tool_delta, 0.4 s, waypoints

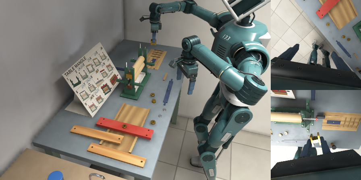R 123 687 1458, 0 100 0, 5 0 100, 29. L 229 647 893, -1 100 0, -27 0 96, 110. Base. Camera 952, 0 61 80, 100 0 0

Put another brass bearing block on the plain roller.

R541461463500501532489 L500500500500500500500 B500500500
